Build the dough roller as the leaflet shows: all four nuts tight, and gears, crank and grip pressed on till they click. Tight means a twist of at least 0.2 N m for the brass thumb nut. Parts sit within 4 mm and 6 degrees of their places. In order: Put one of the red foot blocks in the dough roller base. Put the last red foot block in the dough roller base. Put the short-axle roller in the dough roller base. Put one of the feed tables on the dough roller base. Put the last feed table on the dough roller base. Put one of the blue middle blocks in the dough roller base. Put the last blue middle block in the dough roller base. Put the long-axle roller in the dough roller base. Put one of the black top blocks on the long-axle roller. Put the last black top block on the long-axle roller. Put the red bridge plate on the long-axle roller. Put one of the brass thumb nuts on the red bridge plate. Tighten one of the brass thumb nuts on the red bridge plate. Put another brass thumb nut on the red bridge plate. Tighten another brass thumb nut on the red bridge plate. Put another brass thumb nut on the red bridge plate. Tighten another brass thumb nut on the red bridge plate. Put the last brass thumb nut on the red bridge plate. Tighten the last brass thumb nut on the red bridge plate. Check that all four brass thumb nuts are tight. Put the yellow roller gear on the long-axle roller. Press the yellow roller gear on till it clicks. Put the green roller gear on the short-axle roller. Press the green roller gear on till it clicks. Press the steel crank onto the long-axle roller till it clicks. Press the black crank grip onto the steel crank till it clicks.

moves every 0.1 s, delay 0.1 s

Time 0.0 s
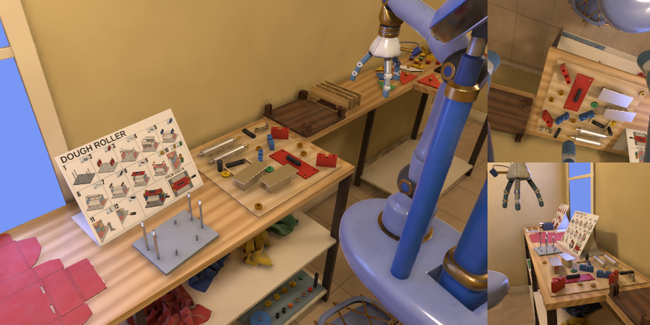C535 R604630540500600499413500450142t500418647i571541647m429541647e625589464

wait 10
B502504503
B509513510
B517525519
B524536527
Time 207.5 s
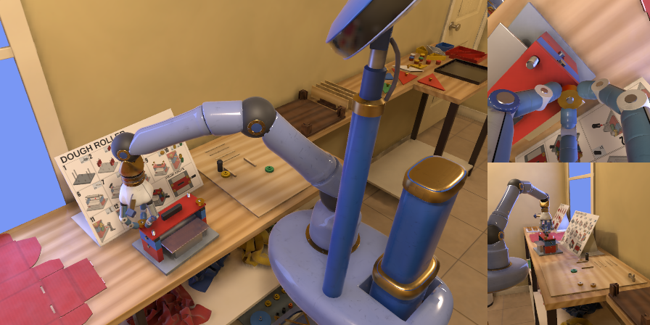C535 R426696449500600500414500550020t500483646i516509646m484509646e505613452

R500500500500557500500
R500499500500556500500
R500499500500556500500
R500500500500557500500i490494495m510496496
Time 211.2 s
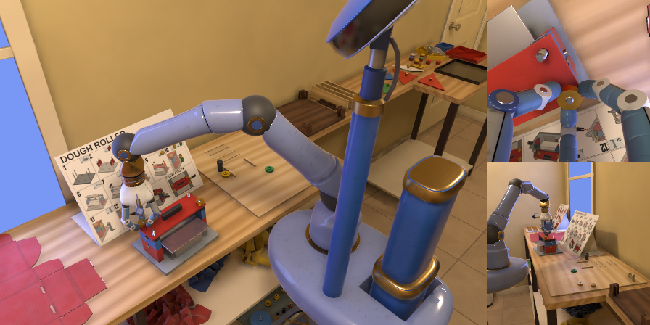C535 R426696450500600500401500517022t500482646i517510647m483509647e505613453

Rt500517492i477486486m523487486
Ri478488486m523487485
R500500501500503500500
R500500501500514500500m523486485
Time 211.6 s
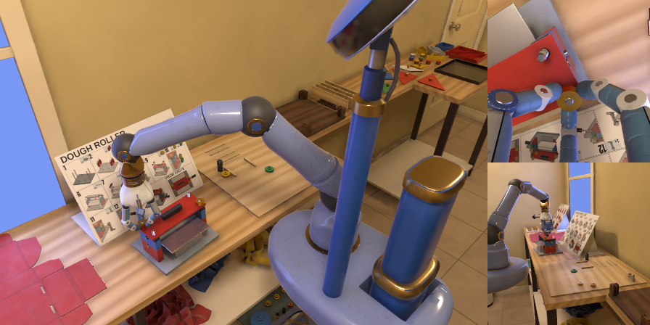C535 R426696449500600500401500516019t500483645i516508645m484509646e505613453

R500500500499528500500
R500500500499539500500i477491486m521484485
R501500499500545500500i475493486
R500500499500547500500i474495486m517478486
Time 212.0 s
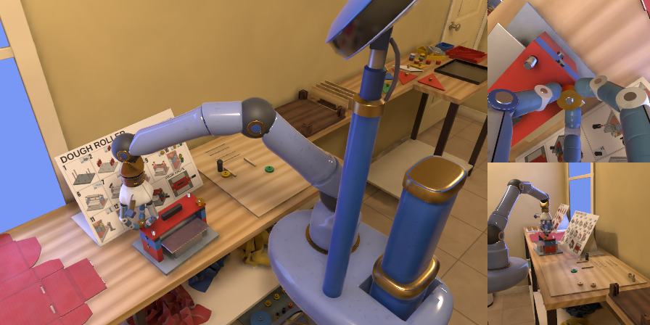C535 R426696450500600500413500550020t500483645i518505645m488514646e505613451

R500500500499547500500i473496486m512477488
R500500500499548500500i472499486m512476488
R500500500500549500500
R500500499500548500500i475496487m512476488
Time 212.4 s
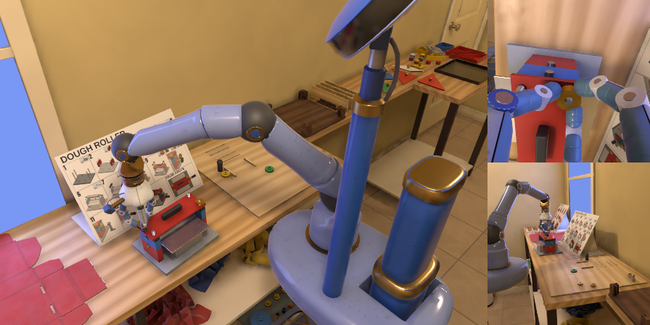C535 R426696450500600500466501594018t500483645i517506645m490513645e505613447

R500500499500548500500i479492488
R500500499500548500500m512476487
R499500499500548500500
R499500499500548500500
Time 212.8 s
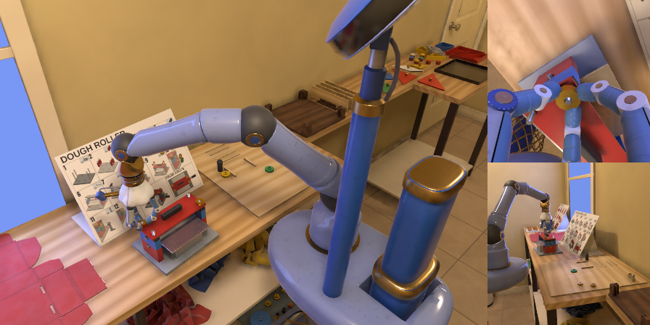C535 R426696450500600500535500594018t500482646i514509645m489512645e504614443

R499500499500547500500t501517491m511474487
R500500498500543500500t501519490i480495490m510472487e500504487
R500499497500534501500t501519490i482499491m510470486
R500499496500521500500t501519489i482502492
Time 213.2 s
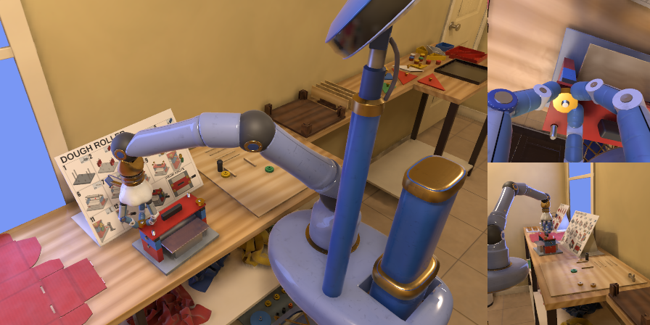C535 R425696450500600500586500552017t500482646i513503644m491515645e504616439

hold
Rt501518490i481503491
hold
Rt501514493i486499494m508476490
Rt500505498i495501498m504494498
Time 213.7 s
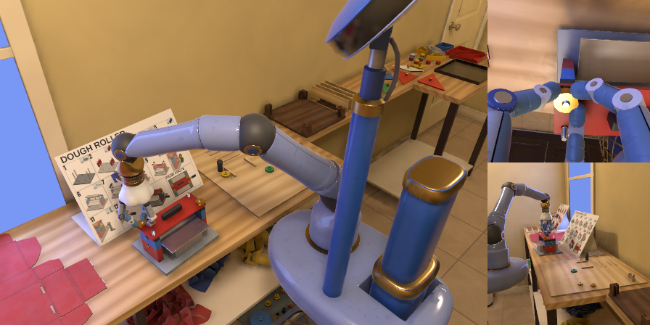C535 R426696450500600500594500535017t500482645i513503644m492516644e504616438

Rt500499500i500501500m499500500
Rt500498500i500501500m498500500
R500500498t500497500i500501499m497499500
Rt500497500i500501499m496499500
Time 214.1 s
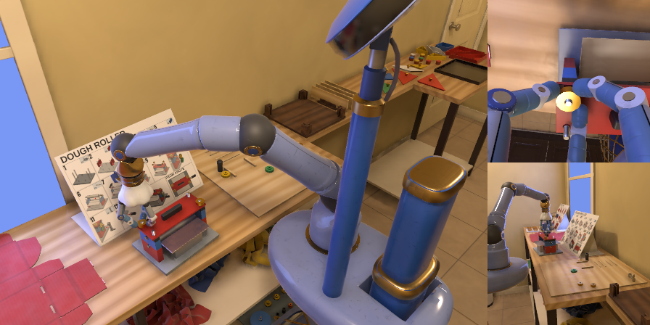C535 R425696450500600500594500535022t500481646i517504645m492519645e504616438

Rt500497500i500502499m496499500
Rt500499500i500502499m496499500
Rm498500500
hold
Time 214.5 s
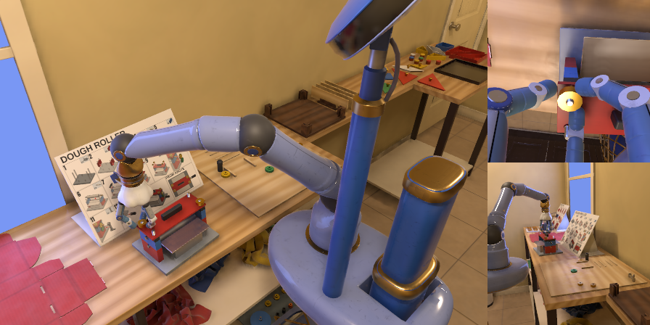C535 R425696449500600500594500535027t500478646i519506644m487518645e504616438

hold
R500498500i498501500m501500500
R500495500
R501490500i498500500
R501485500
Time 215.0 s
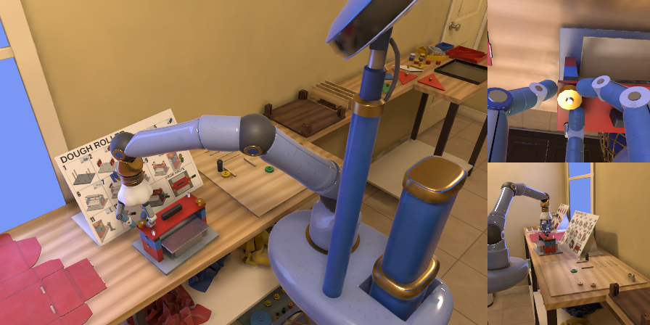C535 R425695449500600500594500535027t500478646i519507644m487518645e504616438

R500481500
R500482500t500499500i502503501m495498501
R500489501t500498501i504504502m493497502
Ri504505502m493496502
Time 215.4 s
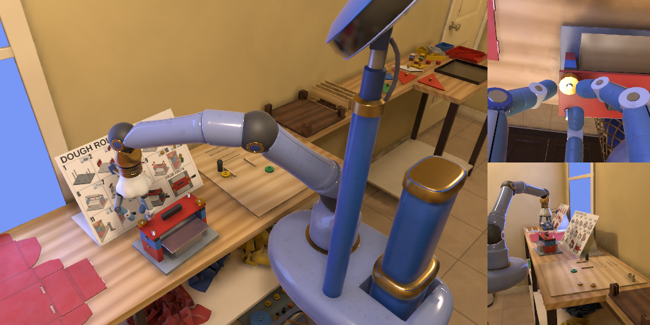C535 R425688449500600500594500535027t500477646i518508645m485517645e505615439

R500499500t500498501m495497501
hold
Rm498499500
hold
R505500505500499500500t500497500i503502500m497501500
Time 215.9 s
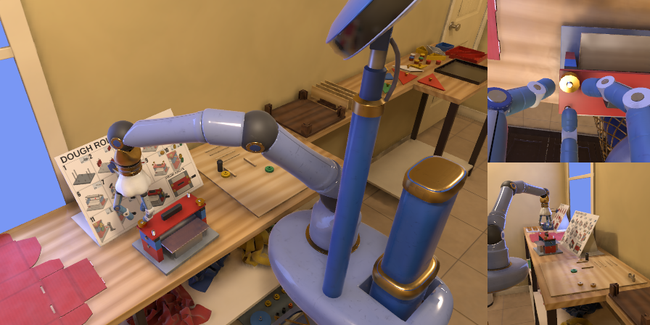C535 R425687449500600500594500535033t500475647i521512646m479513646e505615439

R513500512500496500500
R524499522500492500500t500497500
R534499533500489500500
R542499540500487500500
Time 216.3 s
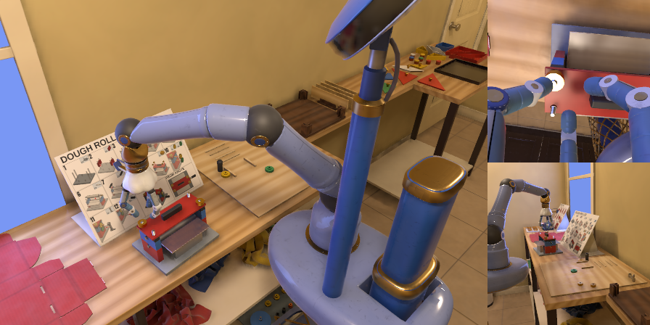C535 R431688454500600500591500541038t500472647i524513646m477514647e510610440

R545499542501485500500
R547500544501484500500
R547501544500484499500
R546502544500485499500
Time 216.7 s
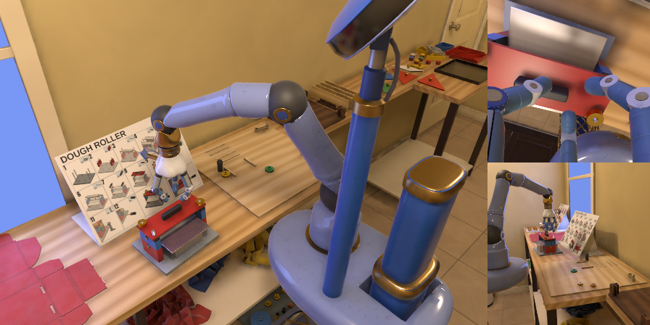C535 R449688472499600500580501559039t500472647i524514646m476514647e523600449

R546504545501485499500
R546505544501485499500
R547506544501485499500
R546508544501485499500
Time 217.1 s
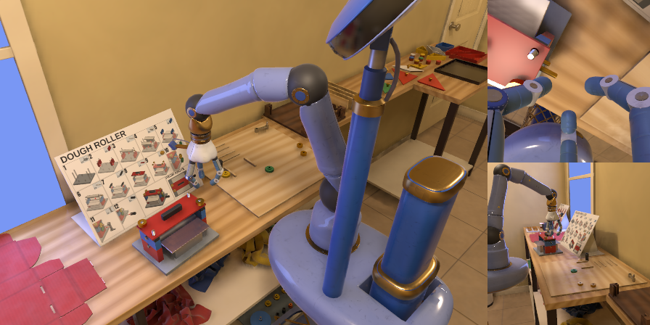C535 R468689491499600500565501576040t500472647i524514646m476514647e535594457

R545509543500485499500
R545510543500485499500
R545511543501485500500
R545511543501485499500
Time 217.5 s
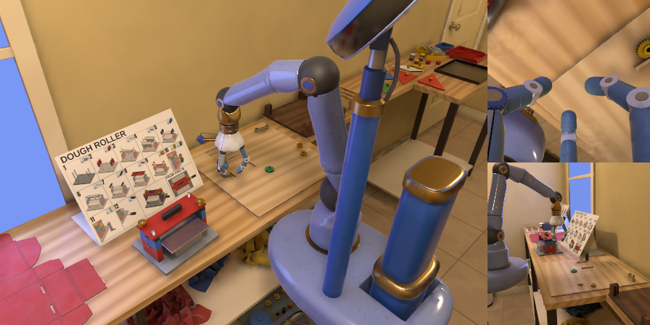C535 R488693510499600499546501589040t500472647i524514646m476514647e542592463

R546511543501485499500e496502512
R545511543501485499500
R545511543501485499500
R545512544501485499500
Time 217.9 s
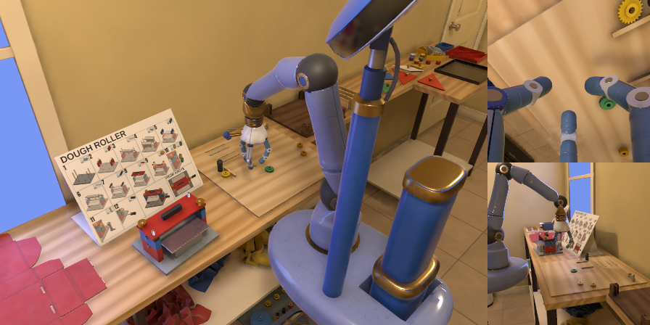C535 R507698529500600499526501597040t500472647i524514646m476514647e541593468

R545512544501485500500
R545511543501485500500
R546511543501485499500
R545511542501485499500
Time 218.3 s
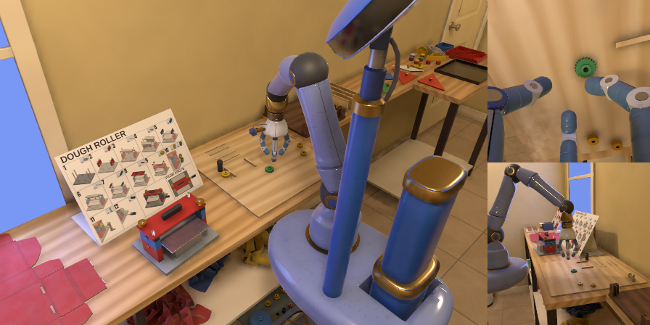C535 R527703548499600499504501600040t500472647i524514646m476514647e538597481

R545511543501485499500
R544511542501485500500
R541510540501486500500
R534508533501488500500
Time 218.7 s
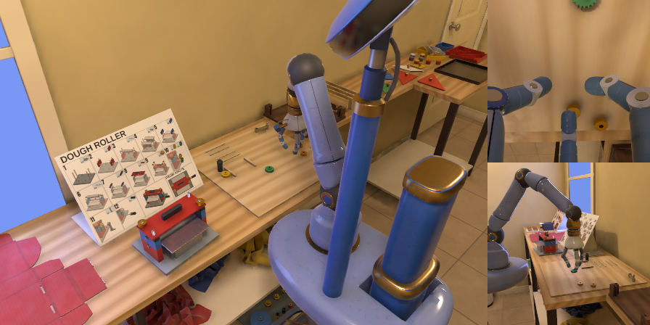C535 R546708566500600499481501598040t500472647i524514646m476514647e540604497

R524506524501492499500
R513503513501495499500
R505501505
hold
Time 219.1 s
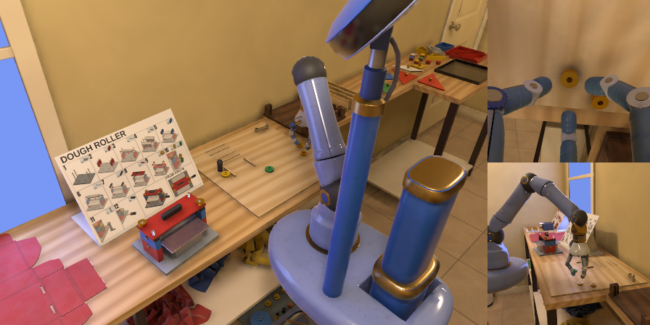C535 R557711577500600499469501595040t500472647i524514646m476514647e544609507

hold
hold
hold
R499507500
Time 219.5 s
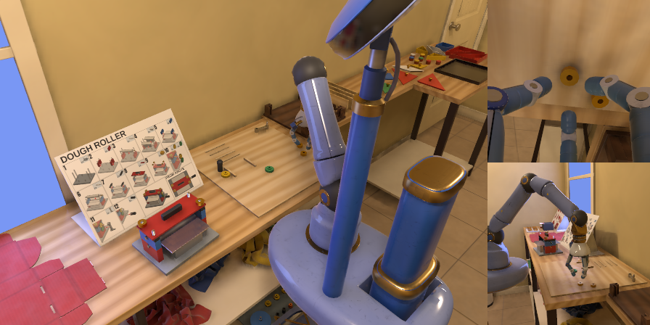C535 R557711577500600500468500595040t500472647i524514646m476514647e544609507

R499516500e495506505
R499520500501500500500e495507507
R499519500e497506506
R500516499e499506506
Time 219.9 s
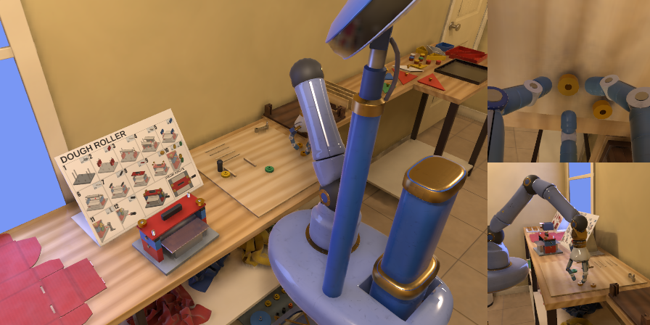C535 R556718577500600500468500595040t500472647i524514646m476514647e542611509

R500513499
R499507500
hold
hold
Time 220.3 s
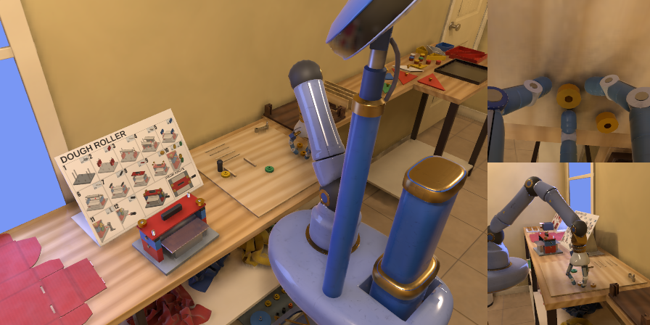C535 R556722577500600500468500595040t500472647i524514646m476514647e542613511

Rt500503500i498499500m502499500
Rt500509500i493497500m507496500
Rt500512500i490495500m510494500
Rt500511500i490494500m510494500
Rt500504498i496498498m504497498
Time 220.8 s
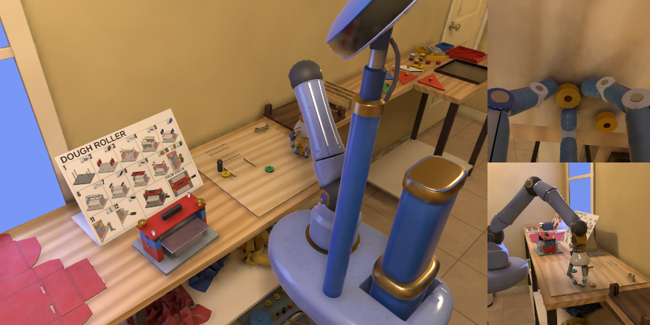C535 R556722577500600501468500595026t500479647i519511646m482511647e542613511

Rt500505497i493496496m507496496
R500499500t500508495i490494494m511494493
R500492499
R500483499m510495495
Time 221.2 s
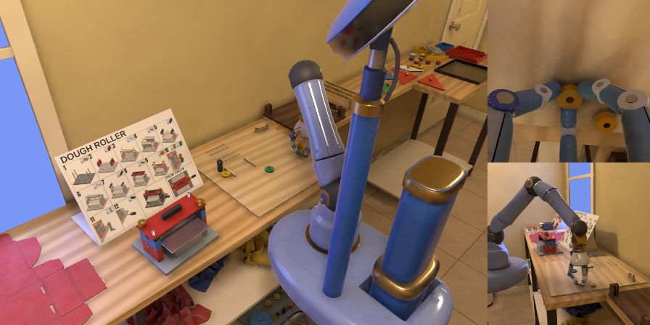C535 R556722577500600501468500595020t500482646i516510646m484509646e542613511

R500480500t500507497
R500481500
R501488500
hold
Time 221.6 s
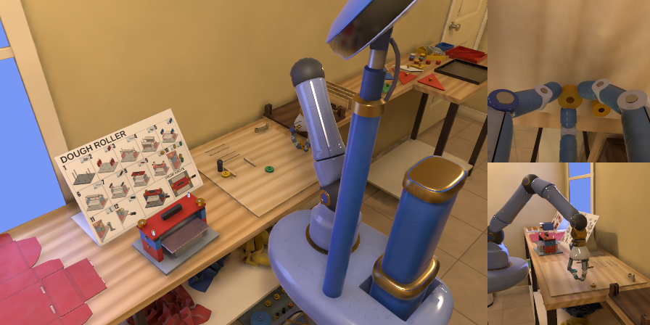C535 R556715577500600501468499595020t500483646i516510646m485508646e543610508

hold
hold
R496487497500496500500
R490476491500490500500
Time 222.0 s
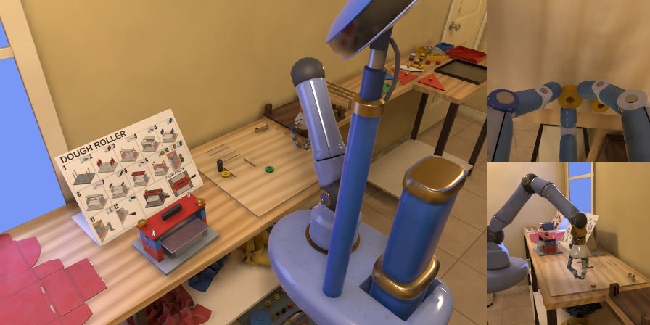C535 R556714577500600501468500595020t500483646i516510646m485508646e543610508

R478474479500474500500
R465479468499459500500
R457485461499450499500
R454489457499445499500
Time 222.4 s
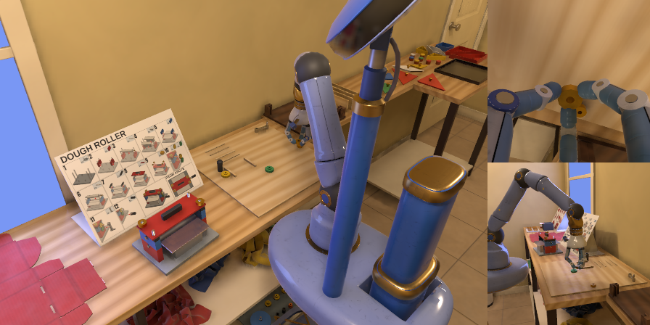C535 R547704569500600501437499578020t500483646i516510646m485508646e544602497

R453491457499444500500
R452492457499443500500
R452492456499443500500
R453492457499444499500
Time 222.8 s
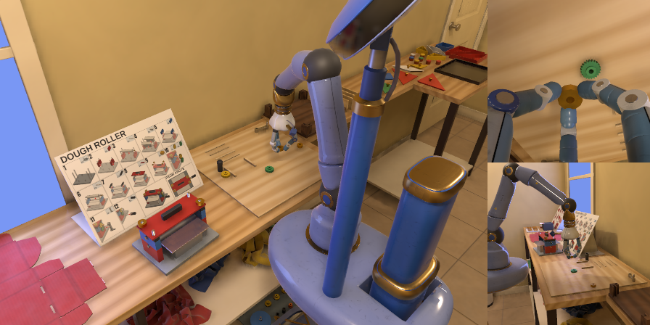C535 R528700551500600501400500507020t500483646i516510646m485508646e547595483

R453491457499444500500i490494495m509496496
R453491457499445500500
R453492457499445500500
R454492457499445500500
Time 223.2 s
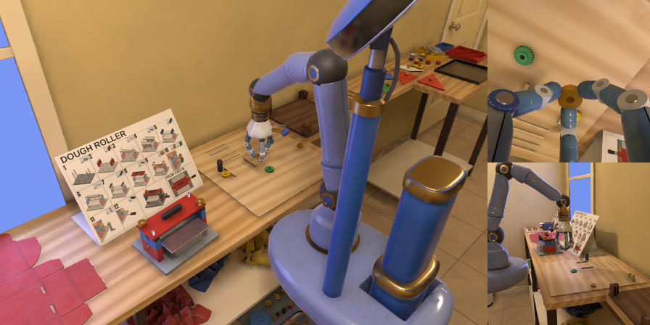C535 R508696532501600501428501430020t500483646i516510646m485509646e549592474

R453492457499444500500
R453491458499445500500
R453491458499445500500
R453492458499445501500
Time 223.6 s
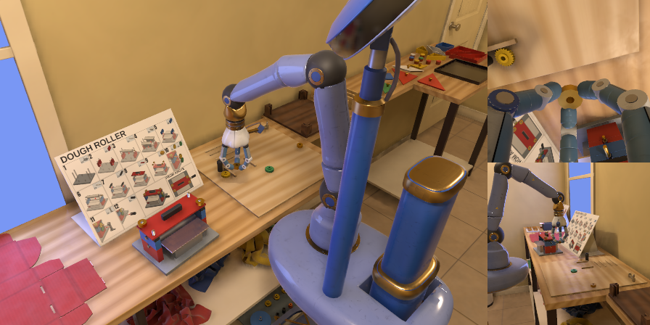C535 R488693513501600501503501400020t500483646i516510646m485509646e546592470

R453492457499444501500
R455492459499446500500e480506499
R464494467499457500500e481506499
R473496475499468501500
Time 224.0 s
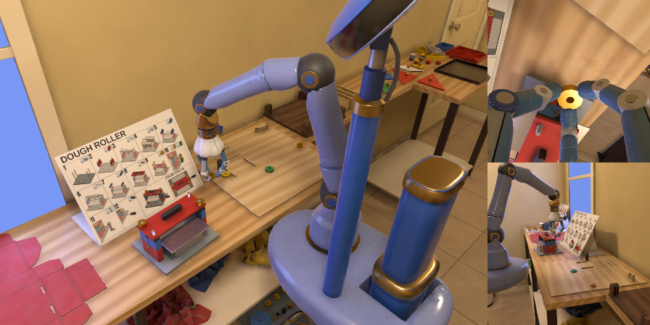C535 R469689495501600501575499434020t500483646i516510646m485509646e539594470

R478496479499473501500
R480499481499476500500e489507515
R481505483499479500500e490509527
R486507489499484501500e493509527
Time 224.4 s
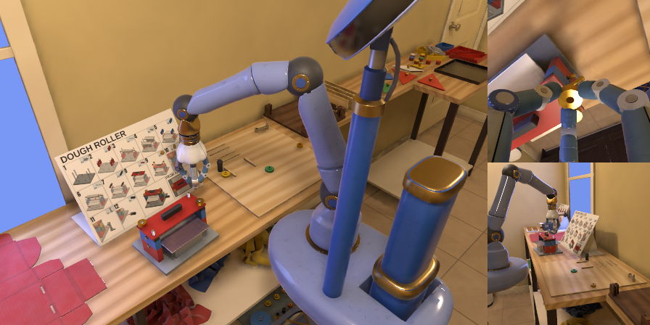C535 R459688484502600500596498472020t500483646i516510646m485509646e533597472

R493504494499491501500e497506514
Re500502504
hold
hold
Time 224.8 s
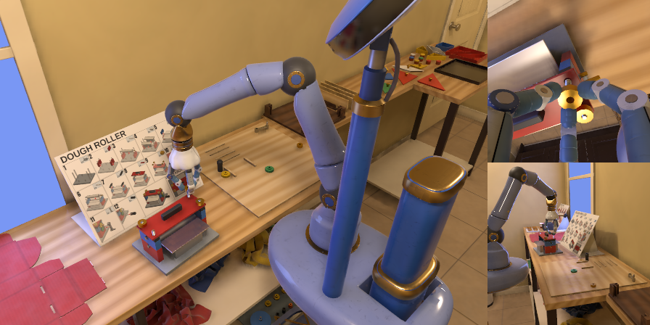C535 R455690481501600499599499487020t500483646i516510646m485509646e531599479

R499500501500501501500
R498500501501501501500
R498501500
R499503500
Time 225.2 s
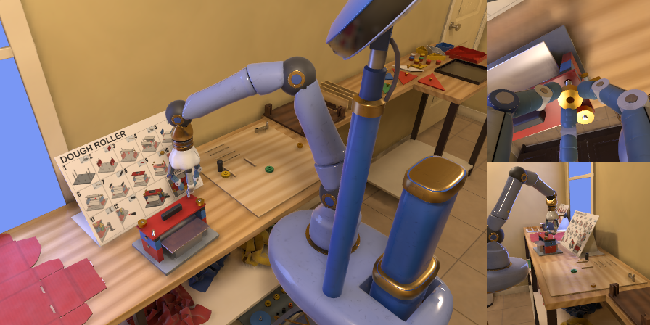C535 R454690482500600500599500486020t500483646i516510646m485509646e531599479

R500504500
R500504500
R500504500
R501504501
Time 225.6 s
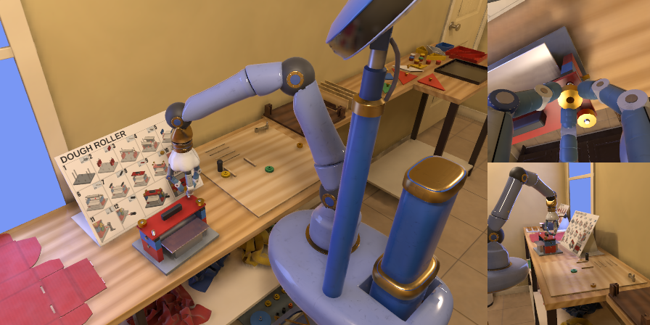C535 R454691481500600500599500486020t500483646i516510646m485509646e530599479

hold
hold
R500500500t500505498i491494495m508498497
Rt500504499i492495496m506499498
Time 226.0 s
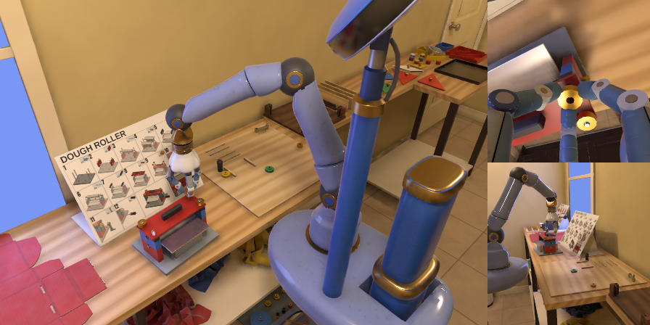C535 R454692481500600500599500486020t500483646i516510646m484509646e530600480

hold
R500503500m506498497
R500505500m507497497
R500505500
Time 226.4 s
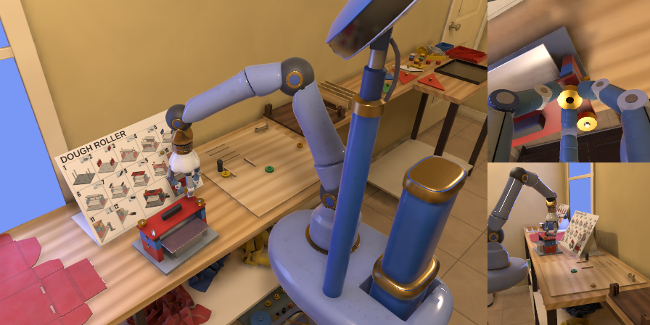C535 R454693481500600500599500486020t500482647i516509646m484509646e530600480

R500504500500502500500t500505498
R500503501500513500500
R500501501500526501500m508497497
R500500501500541501500t500506497i491495495m509495496
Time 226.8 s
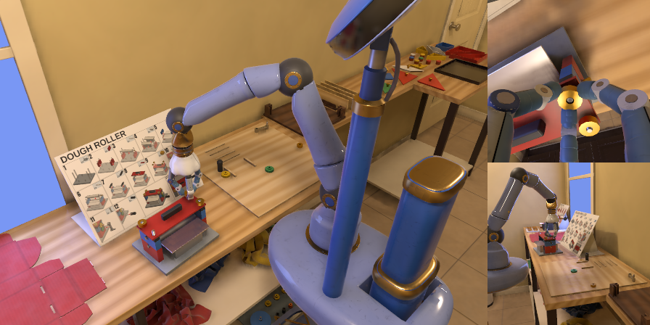C535 R454695481500600500598500478020t500483646i516509646m484510646e529600480

R500500501500551500500t500507497i489496495m509493495
R499500501500555500500i489497495m509492495
R499500501500557500500
R500500500500556500500t500505497i489498495m508491495
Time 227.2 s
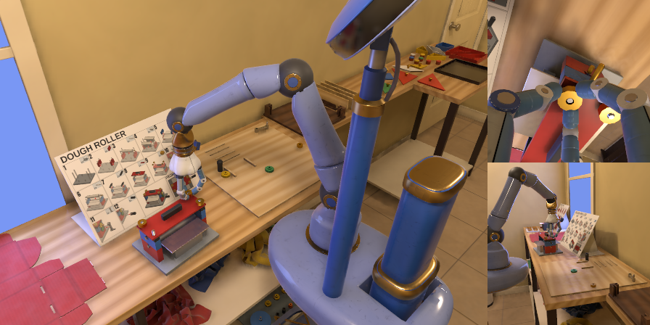C535 R454695482500600500561500421019t500484646i516508645m485512646e529599476

R500500500500556500500i488498495m509491495
R499500501499557500500m508491495
R499500501500556500500
R499500501500556500500
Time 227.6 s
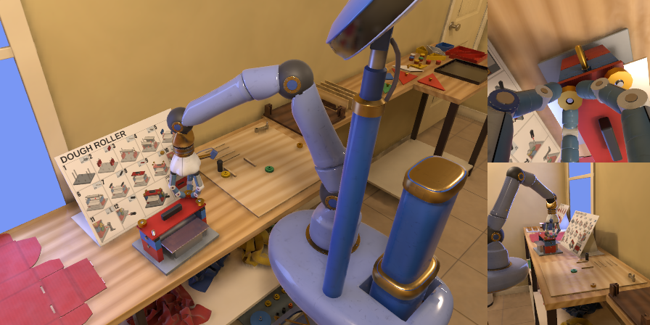C535 R455695482500600500482500402020t500483646i516508645m485511646e528599473

R499500501500557501500
R499500501500557501500i487499496m507491496
R499500501500556500500
R499500502499556500500
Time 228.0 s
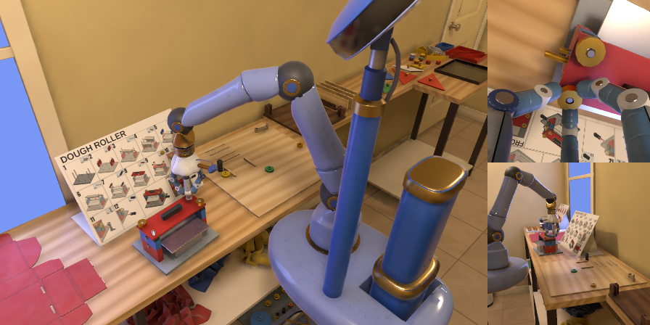C535 R455695481500600500415500447020t500483646i516508645m485510646e528598469

R500500502500556500500i488500495
R500500502500556500500
R500500502500557500500
R500500502500556500500
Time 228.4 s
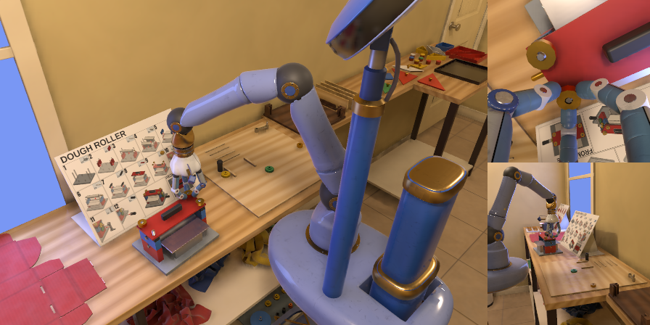C535 R455695481500600500404500528020t500482646i516508645m484509646e527598466

R500500502500556500500
R501500501500556501500
R501500501500556501500
R501500501499556500500
